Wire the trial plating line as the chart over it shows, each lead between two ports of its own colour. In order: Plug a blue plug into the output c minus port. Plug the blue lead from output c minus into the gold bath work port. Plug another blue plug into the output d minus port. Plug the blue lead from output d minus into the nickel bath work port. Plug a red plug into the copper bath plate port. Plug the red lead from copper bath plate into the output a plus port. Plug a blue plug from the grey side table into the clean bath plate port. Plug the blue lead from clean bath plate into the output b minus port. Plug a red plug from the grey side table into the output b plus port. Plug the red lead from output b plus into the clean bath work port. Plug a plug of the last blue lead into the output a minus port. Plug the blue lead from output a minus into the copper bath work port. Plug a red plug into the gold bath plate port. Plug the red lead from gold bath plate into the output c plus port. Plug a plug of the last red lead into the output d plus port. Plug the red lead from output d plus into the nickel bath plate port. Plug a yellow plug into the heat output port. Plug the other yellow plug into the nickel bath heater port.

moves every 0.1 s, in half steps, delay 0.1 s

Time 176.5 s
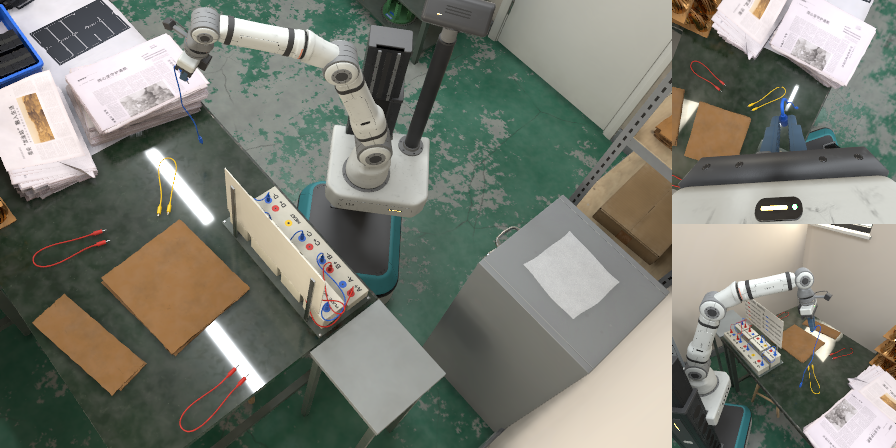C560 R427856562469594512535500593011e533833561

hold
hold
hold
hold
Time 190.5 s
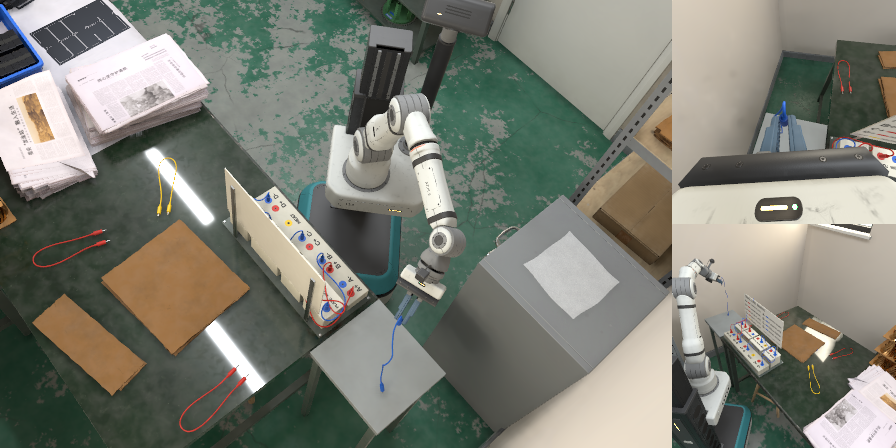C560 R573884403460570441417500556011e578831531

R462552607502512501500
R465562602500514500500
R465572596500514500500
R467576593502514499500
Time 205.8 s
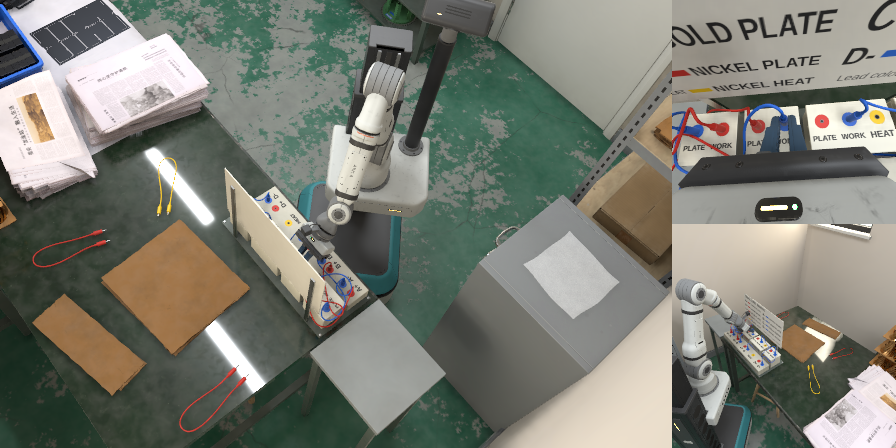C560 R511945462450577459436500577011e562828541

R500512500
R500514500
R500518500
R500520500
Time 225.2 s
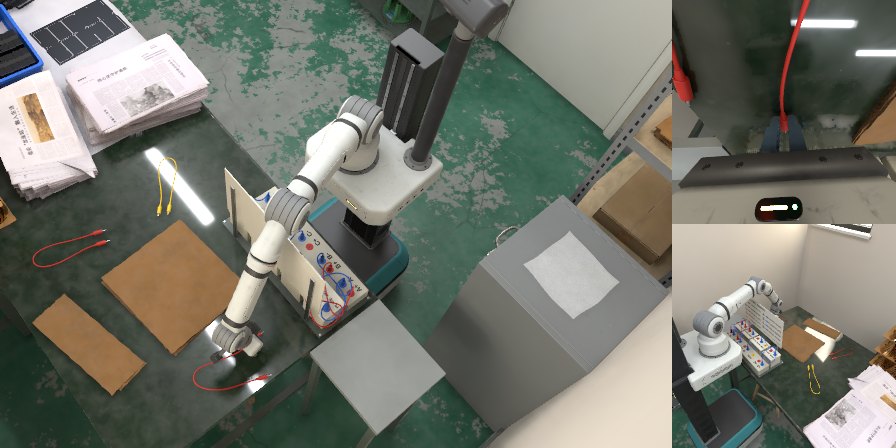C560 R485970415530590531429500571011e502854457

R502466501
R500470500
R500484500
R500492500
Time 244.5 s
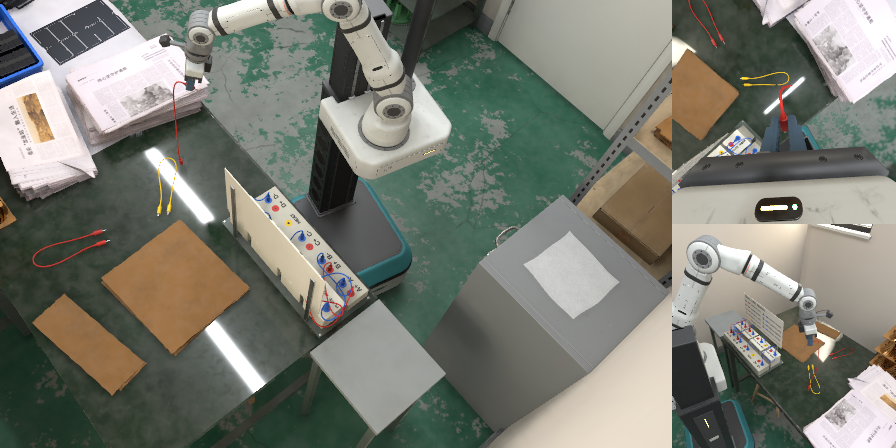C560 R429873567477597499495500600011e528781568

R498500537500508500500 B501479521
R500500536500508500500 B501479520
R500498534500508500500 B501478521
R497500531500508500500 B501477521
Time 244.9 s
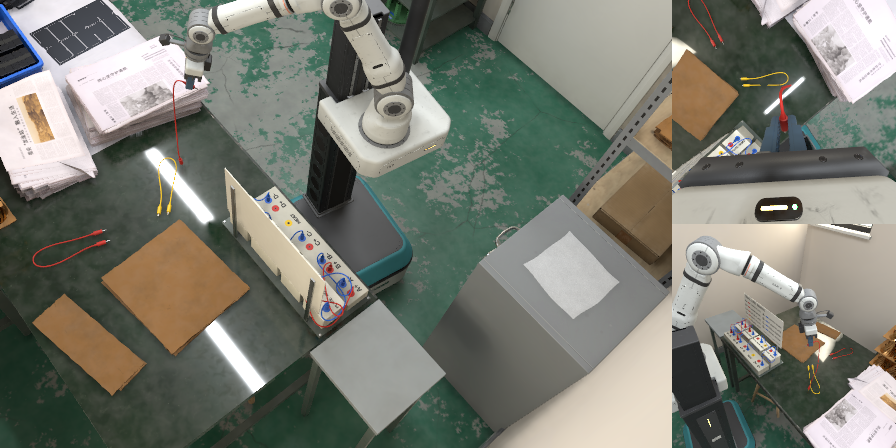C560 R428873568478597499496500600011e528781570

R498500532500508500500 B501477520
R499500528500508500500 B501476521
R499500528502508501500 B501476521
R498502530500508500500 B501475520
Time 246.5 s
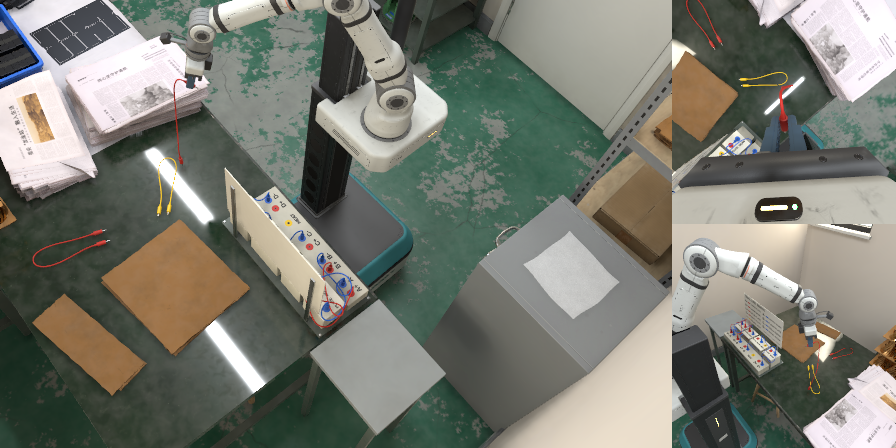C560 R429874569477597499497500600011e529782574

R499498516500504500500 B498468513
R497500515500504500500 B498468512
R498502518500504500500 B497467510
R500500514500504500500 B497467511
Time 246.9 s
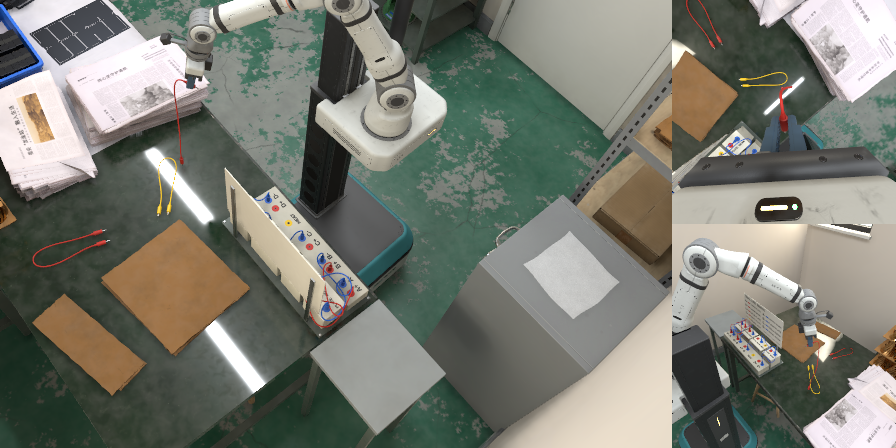C560 R429874569477597499497500600011e529782574

R500498514500504500500 B497466508
R499500516500504500500 B497466507
R500498514500504500500 B497466507
R500500510500504500500 B497465507
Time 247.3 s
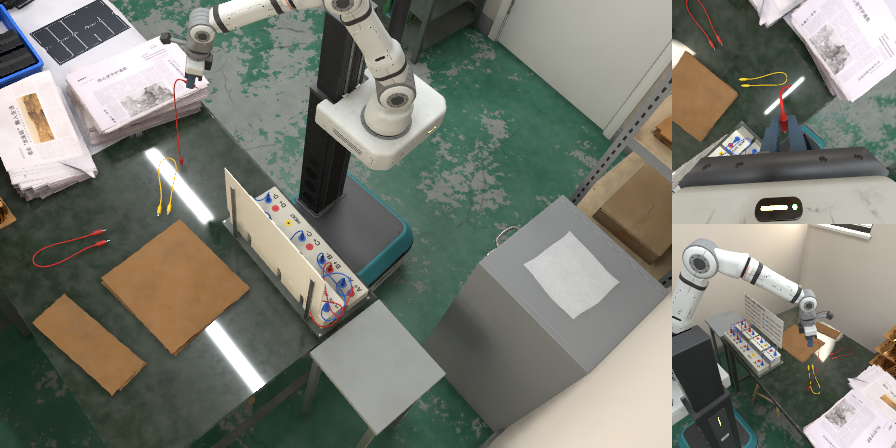C560 R429874570477597499497500600011e529782575

R500500507 B497465507
R501500506500502500500 B497465507
R501498506 B497464507
R499498504500502500500 B496464507
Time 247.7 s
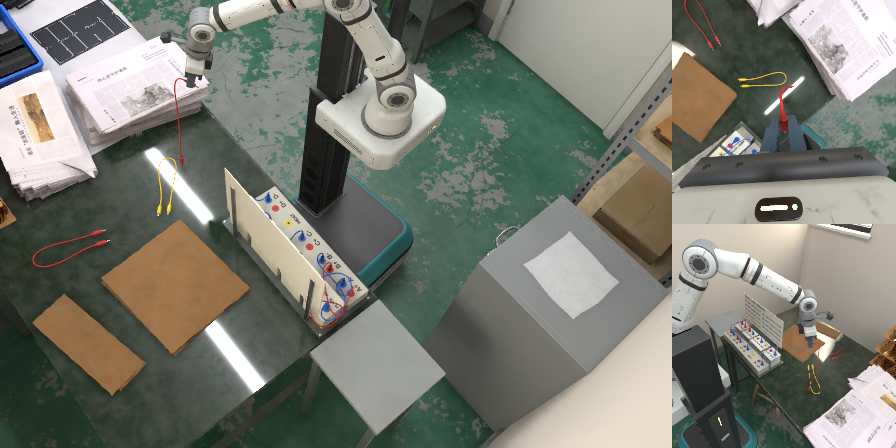C560 R429874570478597499498501600011e529782575

B496464507
R500500503
R500500507500502500500 B496463502
R498500509
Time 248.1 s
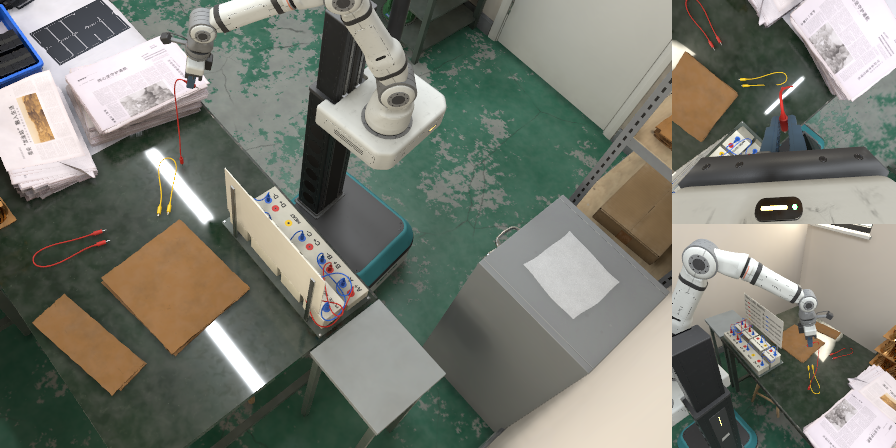C560 R429874570478597499498500600011e529782575

R499500512500502500500
R502500514500504500500
R504498515 B495463502
R503498510 B494463502
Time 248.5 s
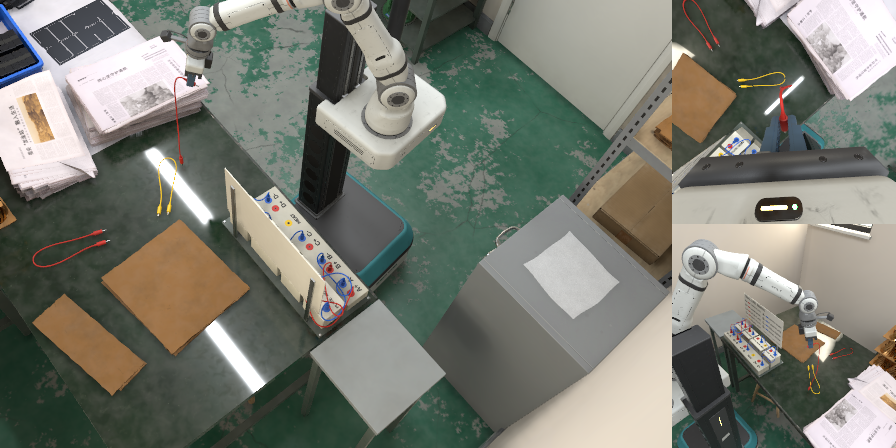C560 R429874572478597500500501600011e529782576

R503500502 B493463500
R504500501500502500500 B492463497
R507498500 B491462496
R506498502502502501500 B491462494
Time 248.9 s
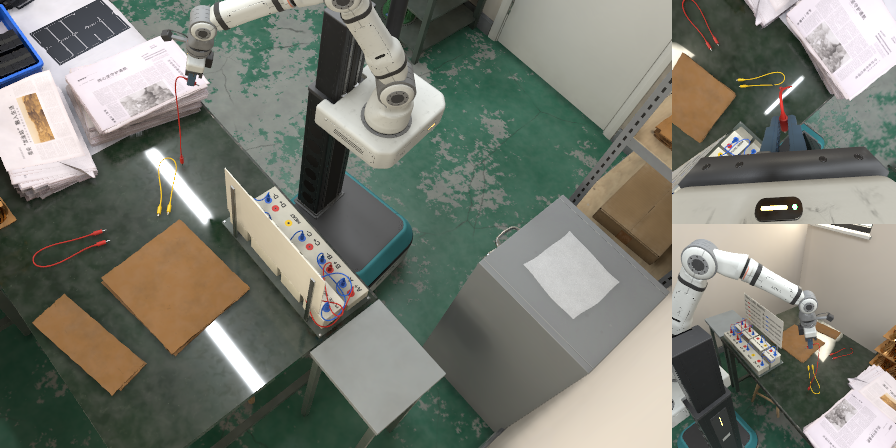C560 R429874572478597499499501600011e529782577

R506500502500502500500 B490462492
R508500499500502500500 B489462492
R508500499500502500500 B488462491
R510500497500502500500 B488462489
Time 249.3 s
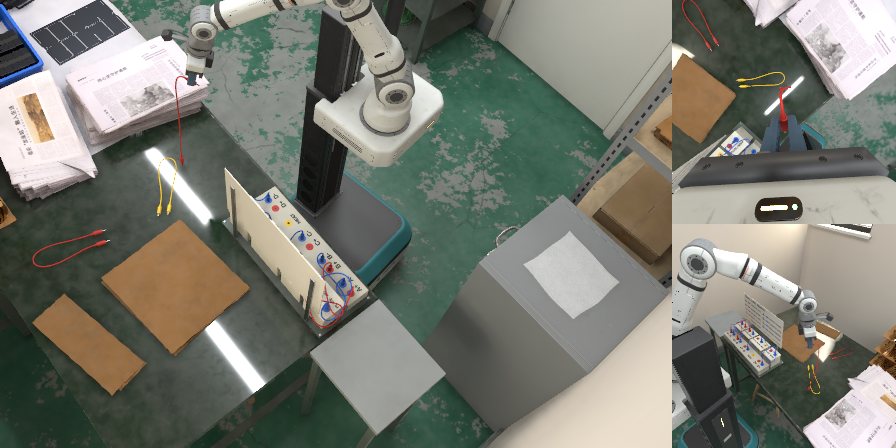C560 R429874572477597500499500600011e529781578

R511498496500502500500 B487461487
R511498496500502500500 B486461487
R511500496500502500500 B486461486
R513500493500502500500 B485461486
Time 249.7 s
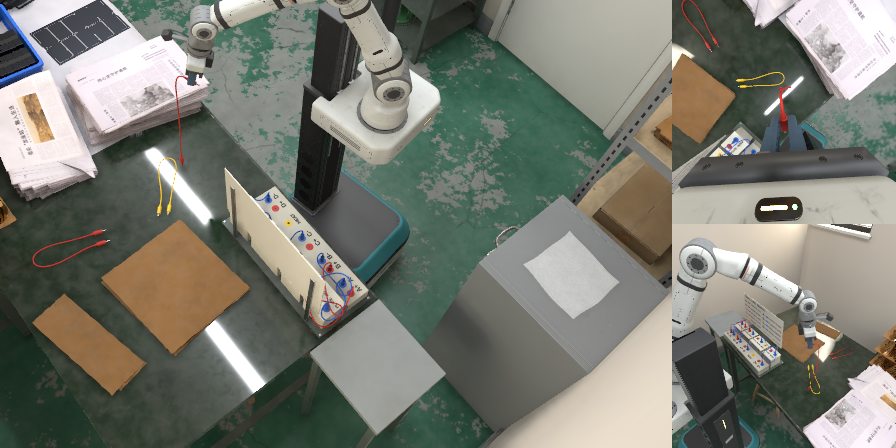C560 R429873572477597500500500600011e528780580

R516500493 B484461485
R516498493500502500500 B484461485
R516500493 B484461484
R519498487 B483461484
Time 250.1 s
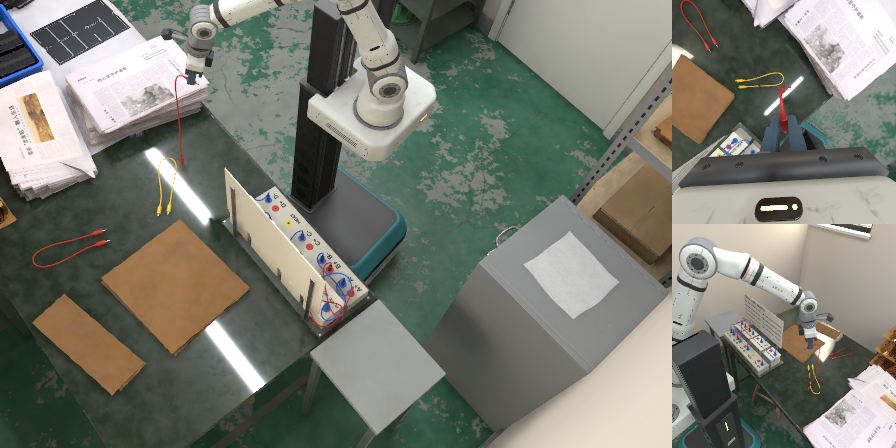C560 R429874573477597500500500600011e528779583

R519500487500502500500 B482461484
R519500487 B481461485
R520500485 B481461485
R521498484 B481461485
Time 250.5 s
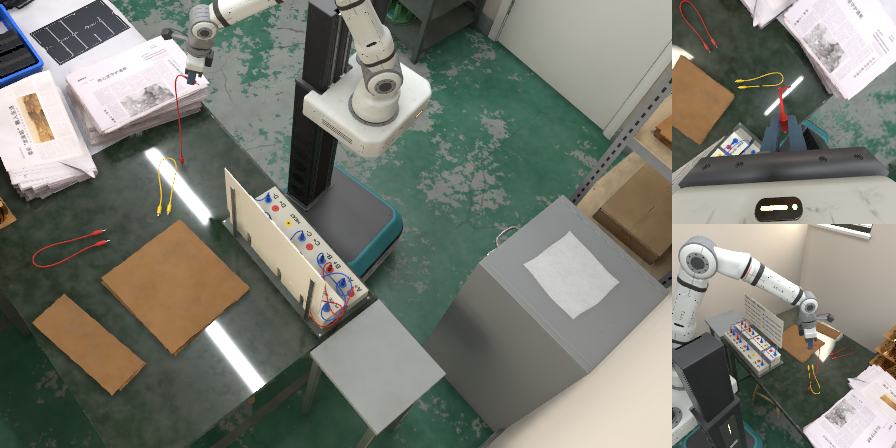C560 R429874573477597500501500600011e527778585

R523500485 B480461485
R523500485500502500500 B480461485
R523498485 B479461486
R524498484 B479461486
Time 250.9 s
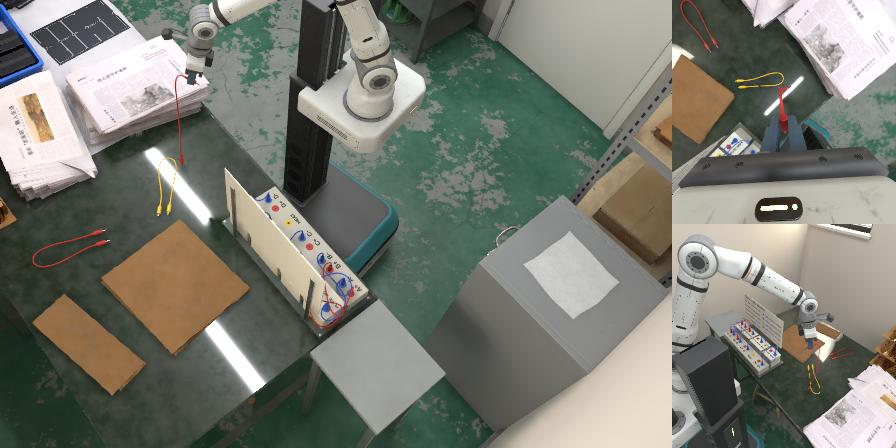C560 R429874573477597500500500600011e526776588

R523500483 B479461486
R523500483500502500500 B478461486
R526498483 B478461486
R524500484 B478461486
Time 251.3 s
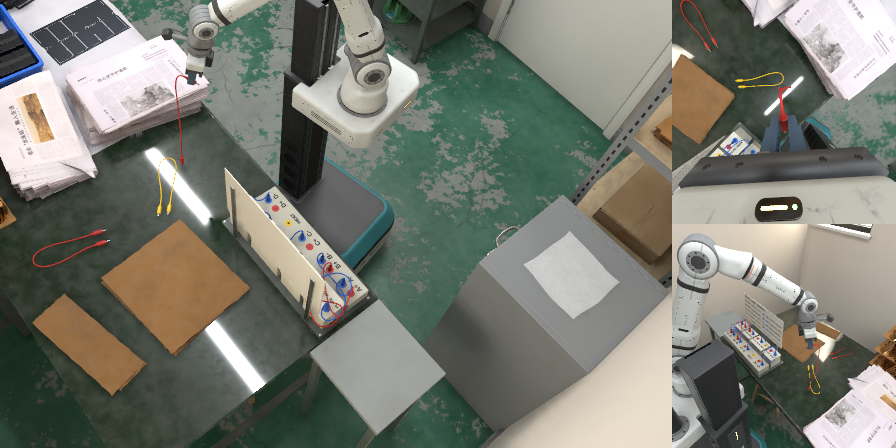C560 R429873573477597500500500600011e524775592

R526500483 B477461486
R527498481500502500500 B477461486
R527500484 B477461486
R527500481 B477461487
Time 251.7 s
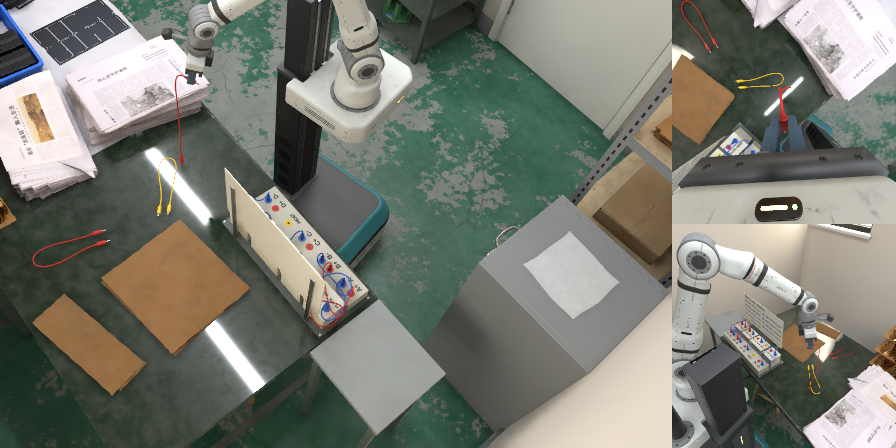C560 R429874573477597500500500600011e523774596

R527500481500502500500 B476461487
R527500481 B476461487
R527500482 B476461486
R527500482500502500500 B476461487
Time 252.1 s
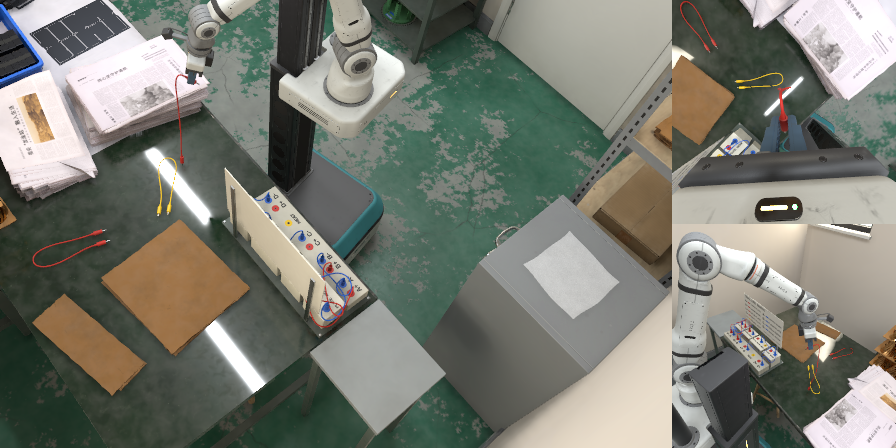C560 R429874573477597500500500600011e521773600

R527498482 B476461487
R528498482 B476461487
R529500480 B476461487
R526500481500502500500 B476460487
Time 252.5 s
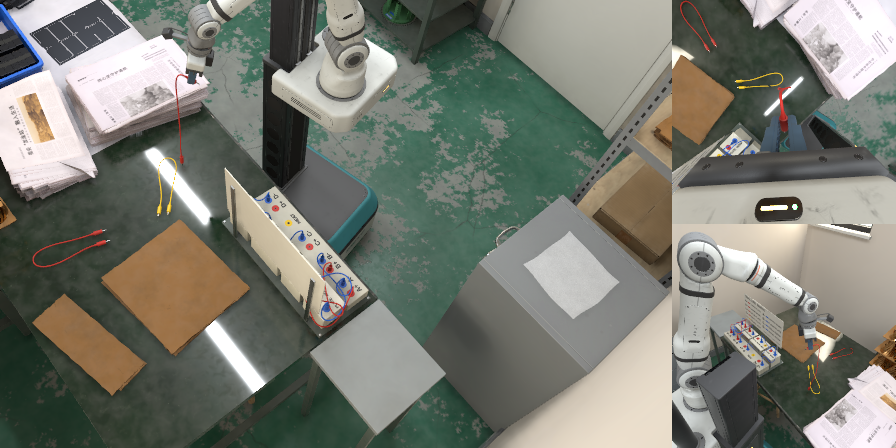C560 R429873573477597500500500600011e518772605

R528500482 B476460487
R528498482499502499500 B476460487
R528500482499502499500 B476460487
R528500482 B476460487
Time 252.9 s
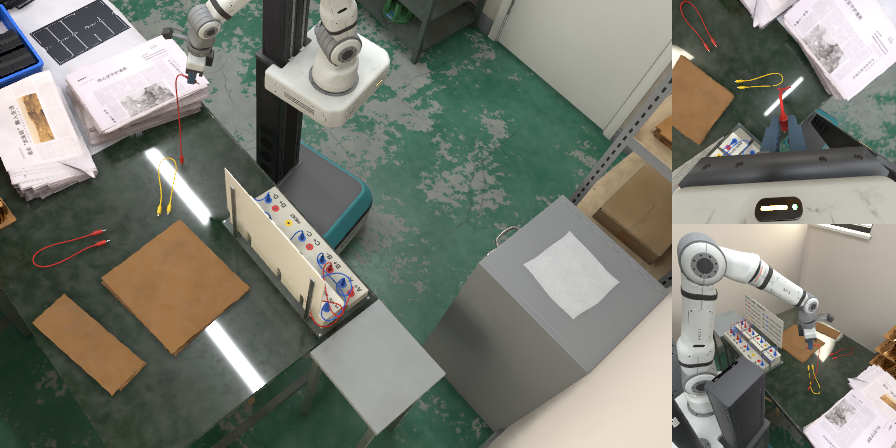C560 R429873573477597499500501600011e516771610

R526500481500502500500 B476460486
R526498481 B476460486
R527500481501502499500 B477460486
R528500483 B477460487
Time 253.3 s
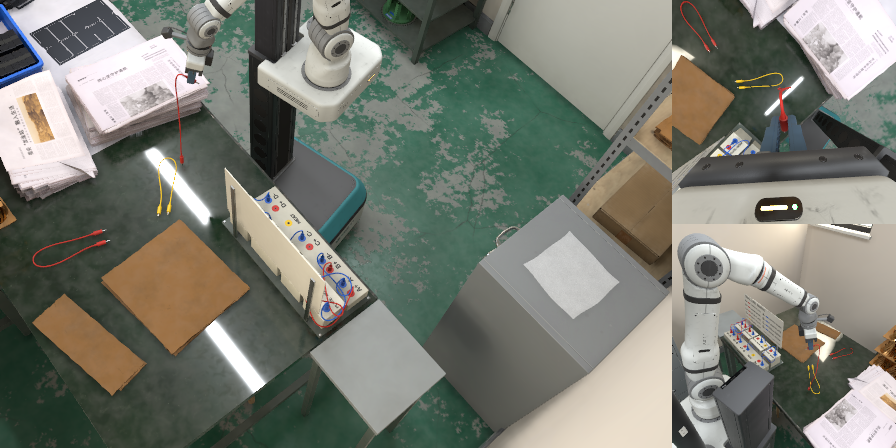C560 R429873574477597499500501600011e512771615

R528500483500502500500 B477460487
R525500483 B477460487
R524500484500502500500 B478460486
R525500483 B478460486
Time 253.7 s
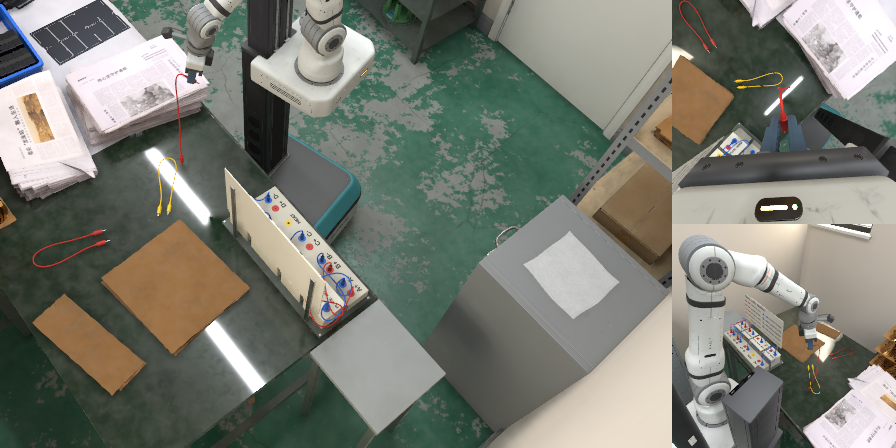C560 R429874574478597500500500600011e509770620

R525500483500502500500 B478460486
R524500484 B479460486
R523498486 B479460486
R524498485500502500500 B479460486
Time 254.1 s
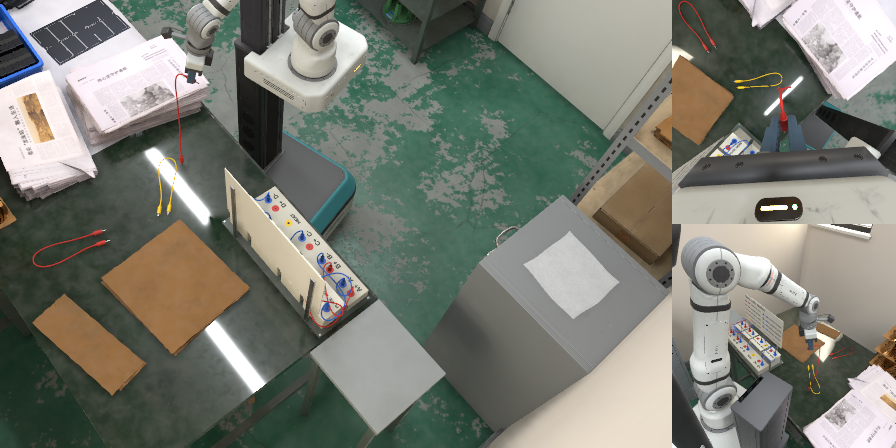C560 R429874574478597500501500600011e506770624

R521500485 B480460486
R521502485 B481460486
R523500486 B481460486
R521500488500502500500 B481460486
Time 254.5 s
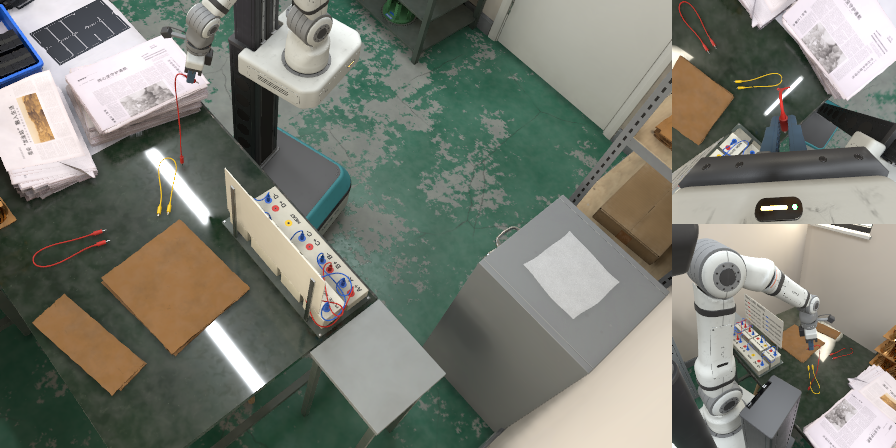C560 R429874574477597500500500600011e502770628

R519500488 B482460485
R519500485 B482460485
R517498486500502500500 B483460485
R517498489 B483460485
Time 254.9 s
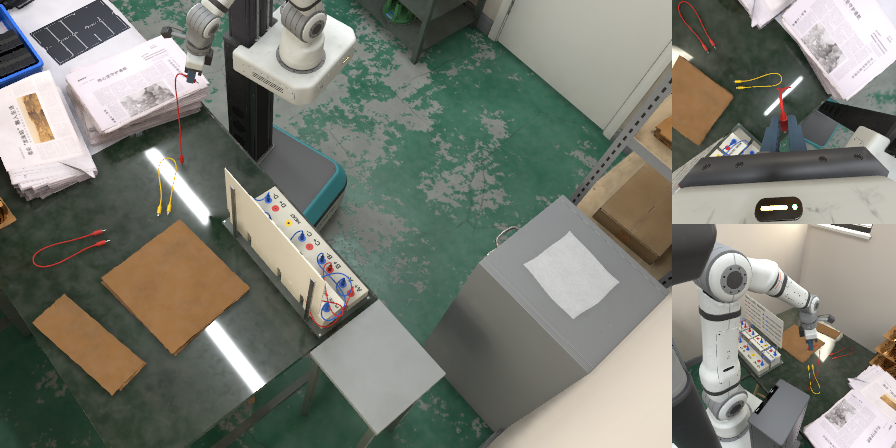C560 R429874574477597500501500600011e499770631

R517500489 B484460485
R517500489 B485460485
R514500489 B485460484
R513500491500502500500 B485460484
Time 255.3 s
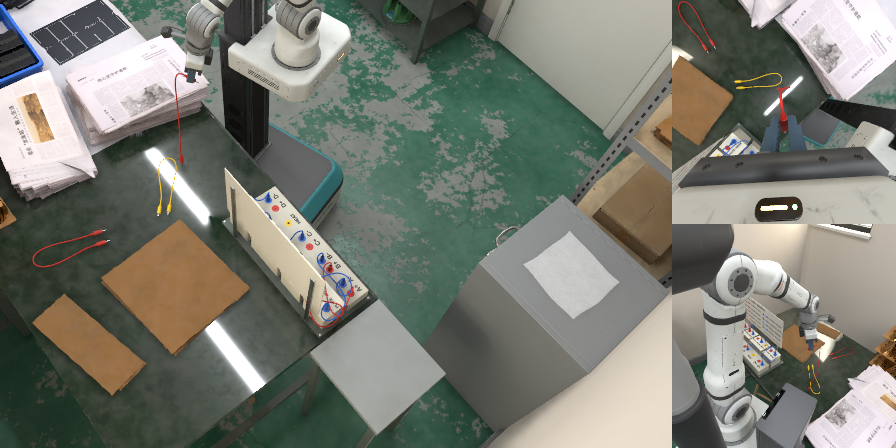C560 R428874574478597500501500600011e496770634

R512500492 B486460484
R513500493 B487460484
R514498492 B488460484
R512500492 B489460483
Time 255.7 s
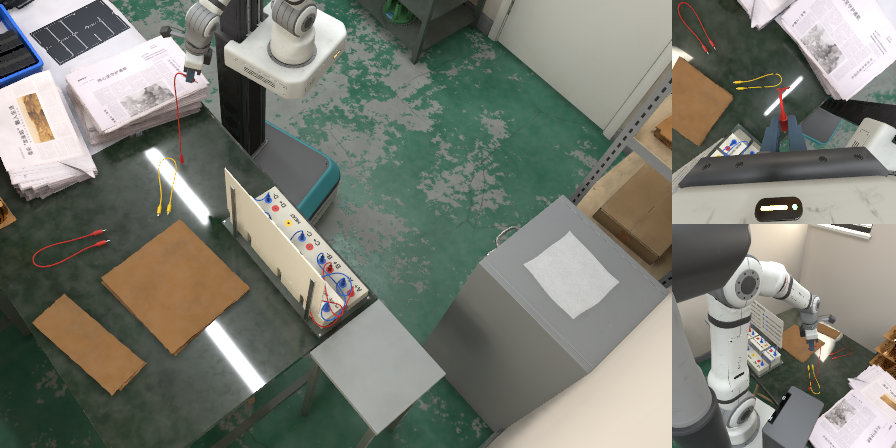C560 R428874574478597500501500600011e494769636

R507500493 B489460484
R509500495 B490460484
R509500495 B491460484
R509500495500502500500 B491460484
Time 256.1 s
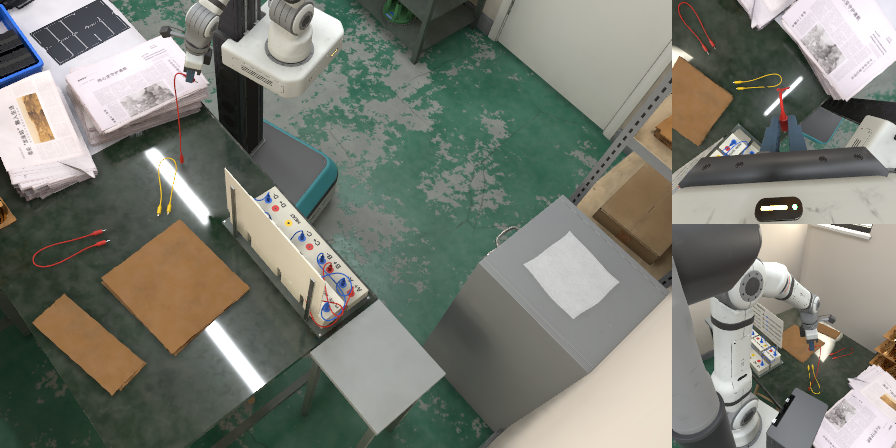C560 R428874575478597500501500600011e492769637

R506500497 B492460484
R503500497 B493460484
R506500497 B493460486
R507498496
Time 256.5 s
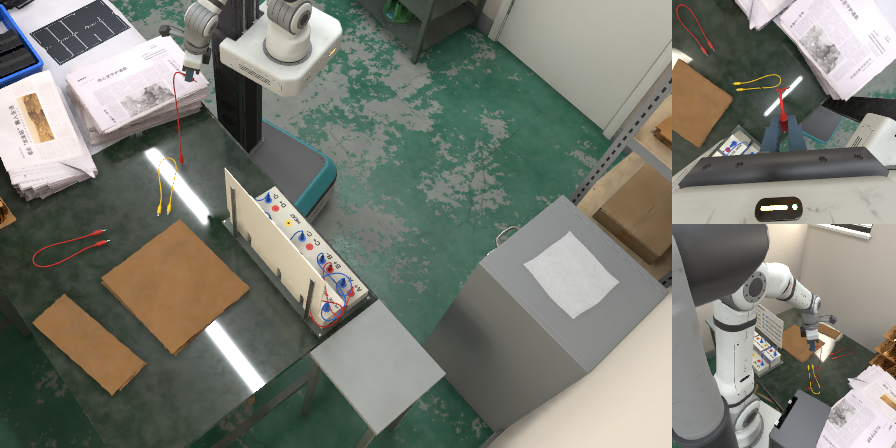C560 R427874575478597500502500600011e491769638

R506498497500498500500
R506500495
R512500489500496500500
R513500487500496500500
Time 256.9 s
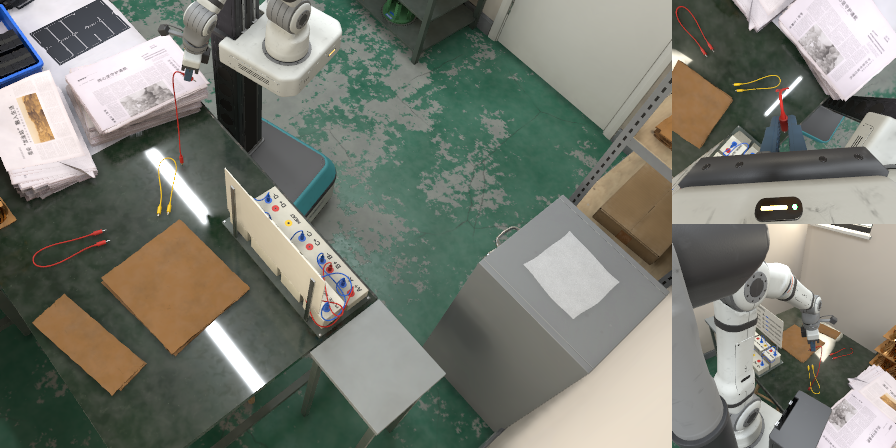C560 R427874575478597501503500600011e491769638

R513500490500496500500 B496461496
R507500493 B496461495
R504500496500498500500 B496461493
B496461492
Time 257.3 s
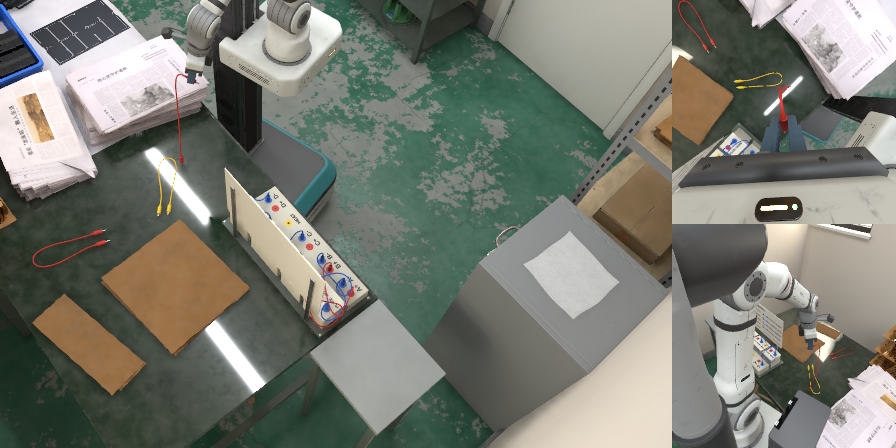C560 R429873573478597500501500600011e491769638

R504500499 B496461491
R504500499500498500500 B496461490
R506500497 B496462490
R507500496500498500500 B496462489
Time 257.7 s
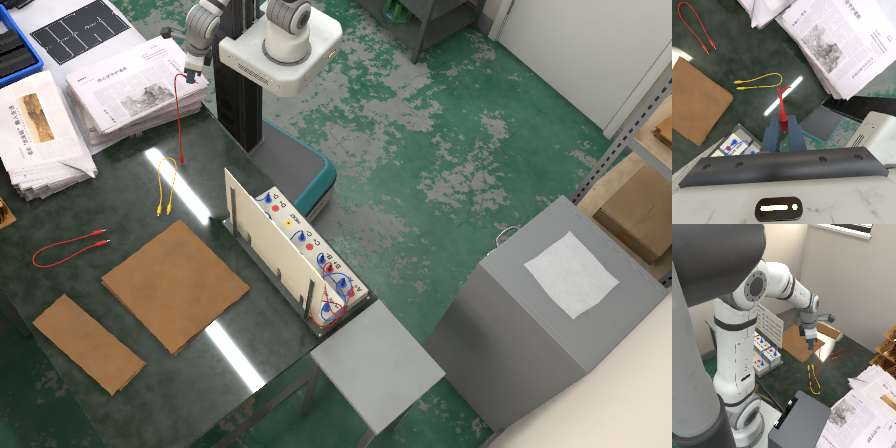C560 R428874574478597500501500600011e491769637

R507500496500498500500 B496462488
R507500496500496500500 B496462487
R507498496 B496462486
R508498494500496500500 B496462485
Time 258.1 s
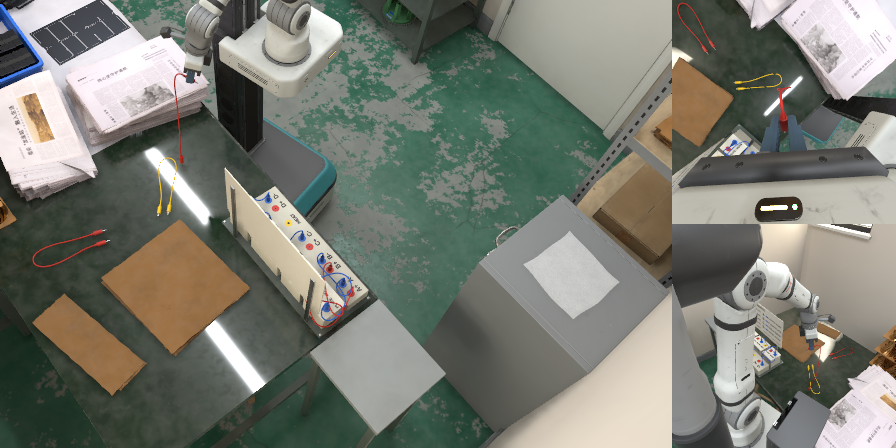C560 R428874574478597500502500600011e491769637

R511500491500496500500 B496462484
R512500492500496500500 B496462483
R511500494500496500500 B496462481
R511500494500496500500 B496462481
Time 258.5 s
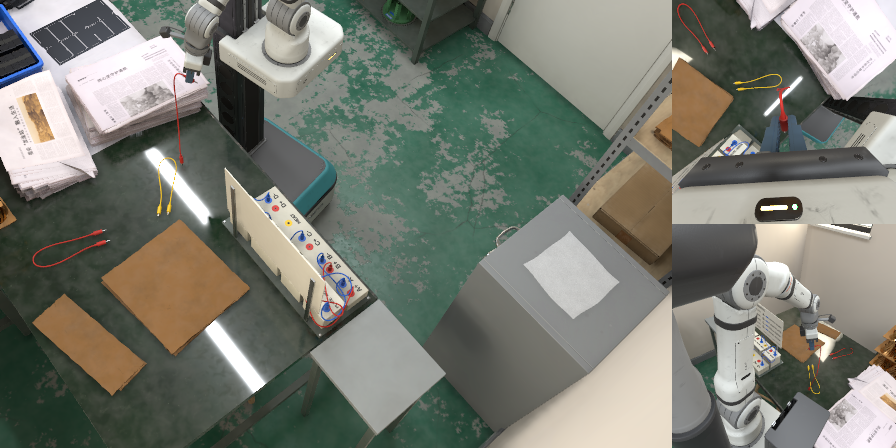C560 R428873574478597501502500600011e491769637

R512500492500494500500 B496462480
R515500489500494500500 B496463481
R516500487500494500500 B496463481
R517500488500494500500 B496463479
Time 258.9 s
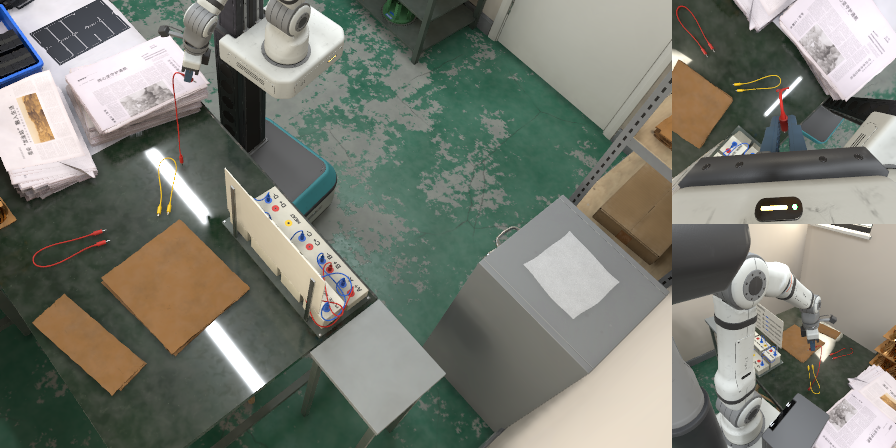C560 R427874574477597501503500600011e491769637

R516500490500494500500 B496463477
R516500490500494500500 B496463477
R516500489498494499500 B495463477
R518500489498492499500 B495463476
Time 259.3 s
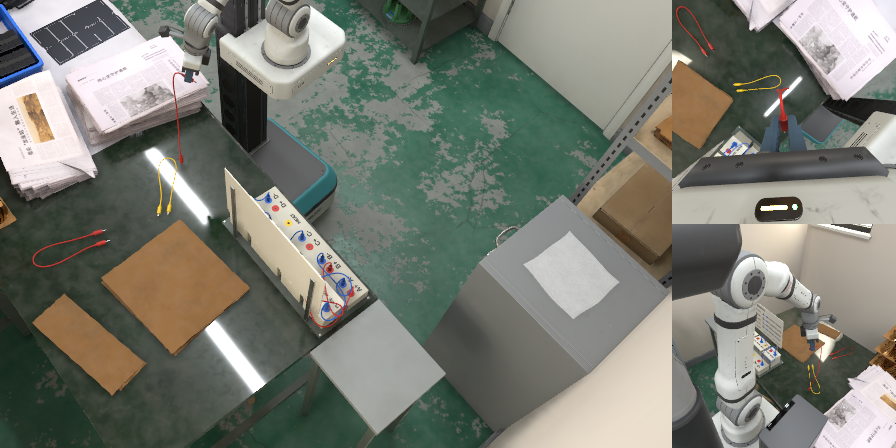C560 R427874575477597501503500600011e491769636

R519500487500492500500 B496463473
R518500488500494500500 B496463472
R517500485500494500500 B496464474
R521500487500492500500 B495464472
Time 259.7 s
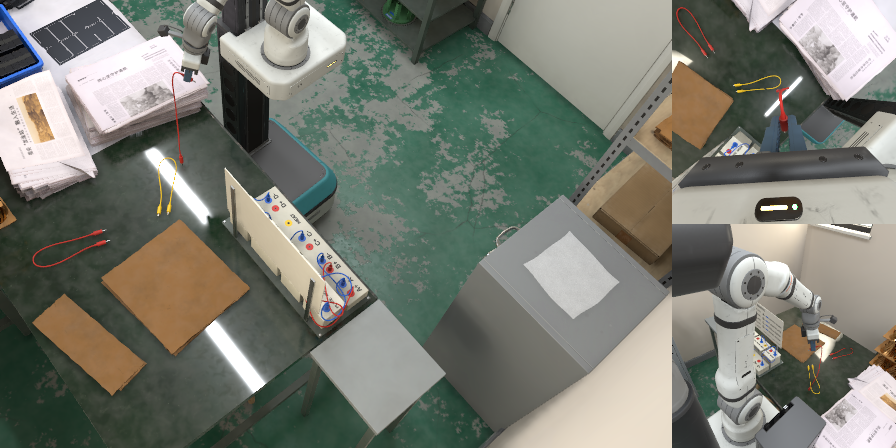C560 R427874574478597501504500600011e491769636

R520500487500492500500 B496464469
R520500484500492500500 B497464467
R517500487500492500500 B498464466
R521500487500492500500 B498465468
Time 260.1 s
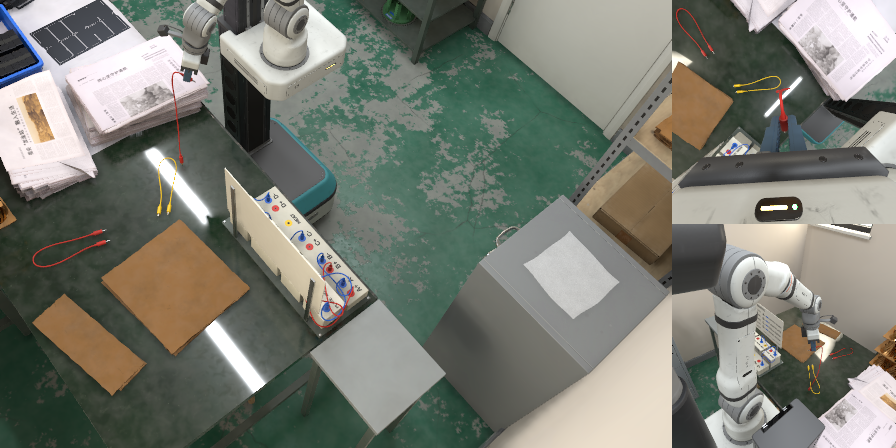C560 R425874575477597501504500600011e491769636

R527500485500490500500 B498465468
R526500482498490499500 B498465467
R523500483500490500500 B498465463
R521498486500492500500 B499465461
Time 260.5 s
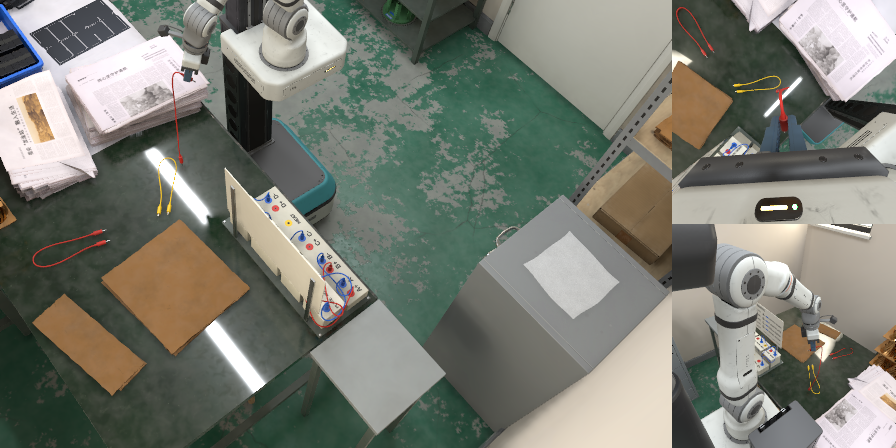C560 R426874575477597500503500600011e491769637

R520500486500492500500 B500465460
R523500484498492499500 B501465460
R524500485498490499500 B502466461
R528500479500488500500 B502466465
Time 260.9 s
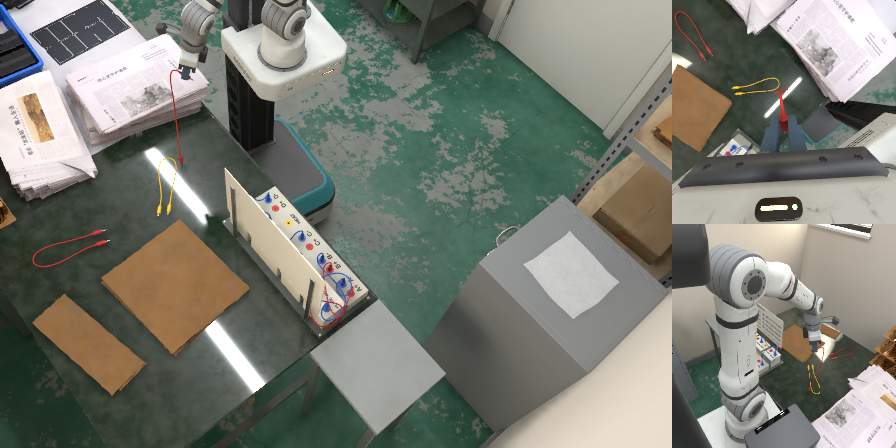C560 R424873577477597501506501600011e491769637

R530500477500488500500 B502466466
R531500480500488500500 B502466463
R528500482501490498500 B503466460
R525500483501490498500 B504467459
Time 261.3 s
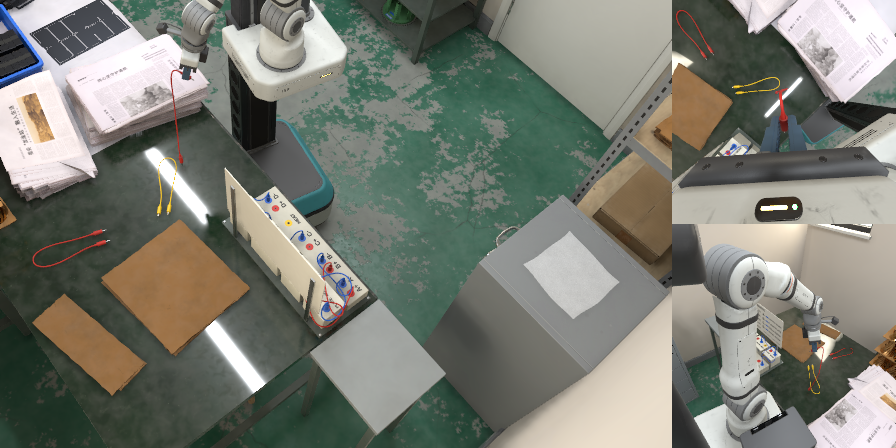C560 R425874577477597500504500600011e491769637

R524500483500490500500 B505467460
R528500481500490500500 B505467462
R530500479500490500500 B505467464
R530500477500488500500 B505468465
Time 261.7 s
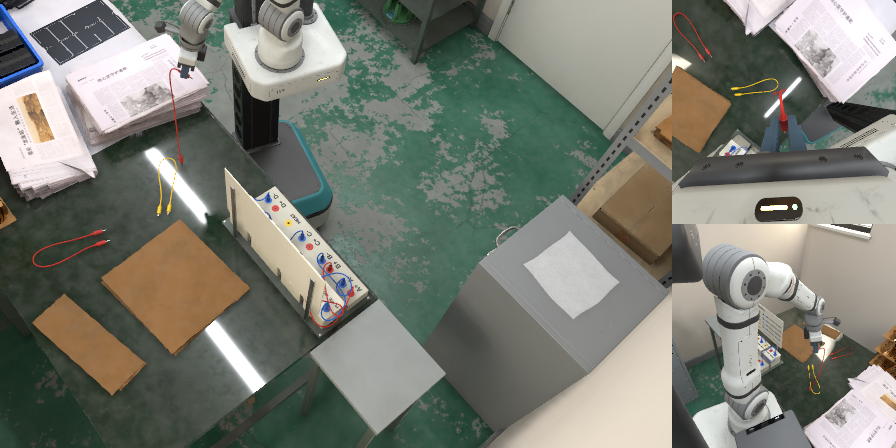C560 R424873578477597501505500600011e491769637

R531500480500488500500 B505468462
R528500481498488500500 B505468463
R528500479498490500500 B505468465
R530500481500490500500 B505469464
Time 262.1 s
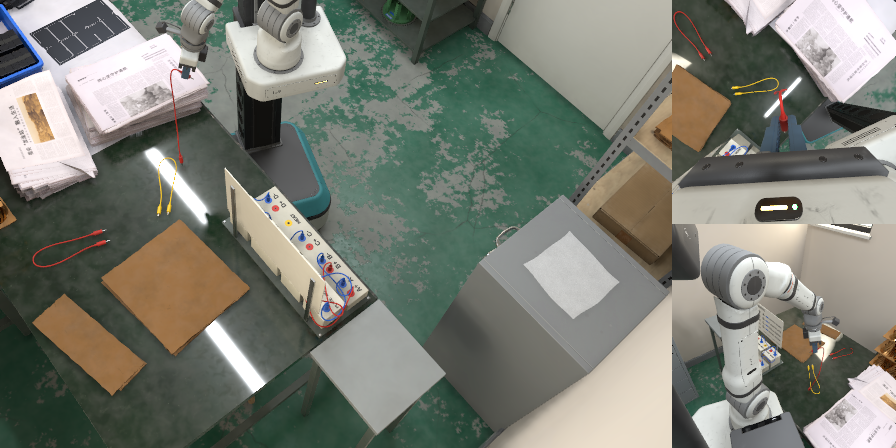C560 R424874577477597501505500600011e491769637

R529500480500488500500 B505469465
R529500477500488498500 B504469465
R528500479500488498500 B504469465
R528500482500490500500 B504469463
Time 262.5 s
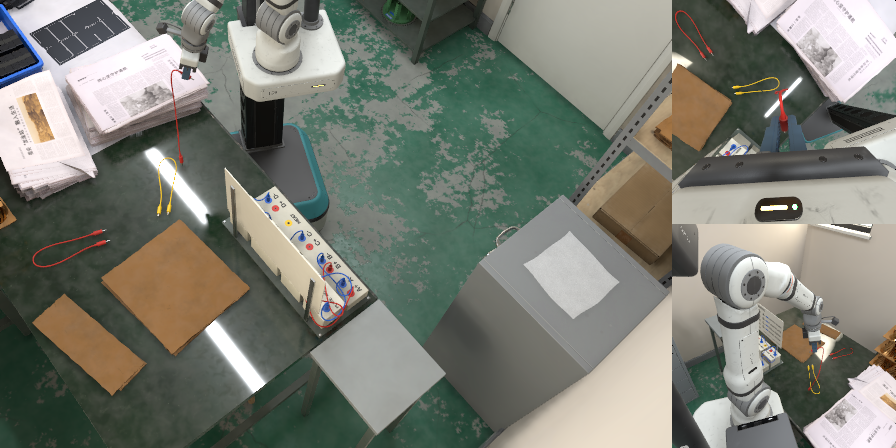C560 R425874577477597501504500600011e491769637

R525500482500490500500 B504469464
R527500481500490500500 B503470465
R529500483500490500500 B503470465
R526500482500490500500 B503469463
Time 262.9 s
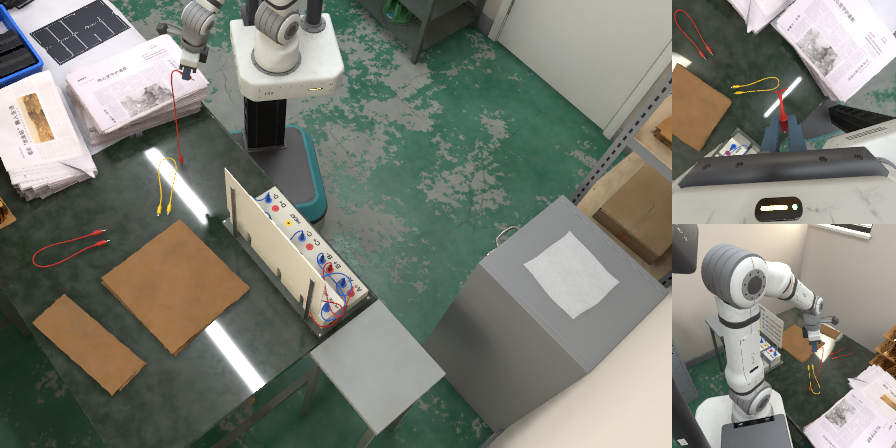C560 R425873577477597501504500600011e491769637

R524500480500490498500 B503470464
R526500481498490498500 B503470465
R527498483498488500500 B503470466
R527500480500488500500 B503470467
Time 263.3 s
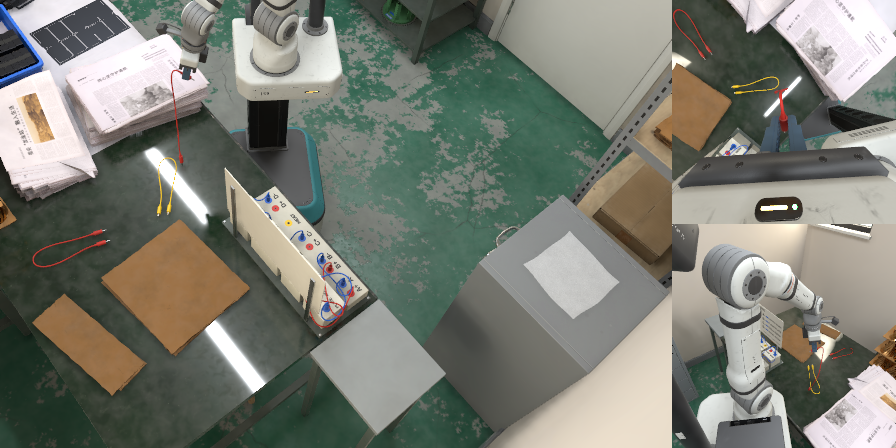C560 R425874577478597501505501600011e491769638

R526500478500490500500 B502470468
R526500481500490500500 B502470467
R524500485500490500500 B502470466
R522500485500492500500 B502470466
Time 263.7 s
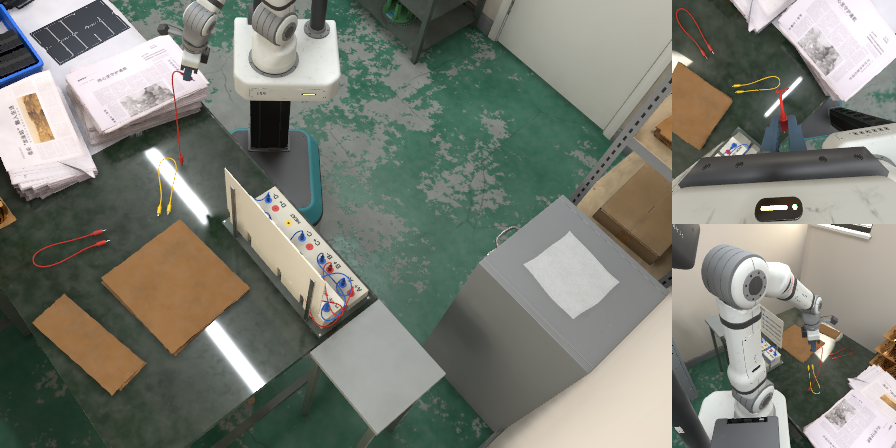C560 R426873576477597501504500600011e491769638

R523500480500492500500 B501471469
R525500482500490500500 B501471469
R524500486500490498500 B501470468
R519500484500492498500 B502470470
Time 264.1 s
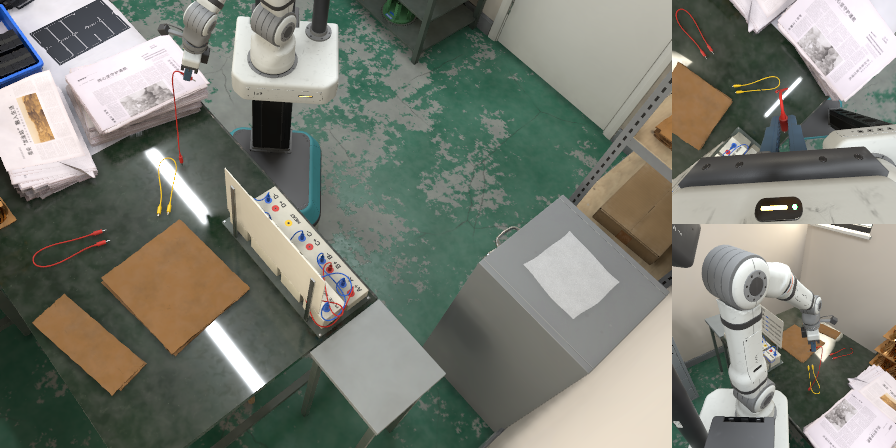C560 R426873576477597501504500600011e490769638

R521500483500492500500 B502471471
R525500484500490500500 B502471473
R527500483500490500500 B501471476
R523500484500492500500 B500471476
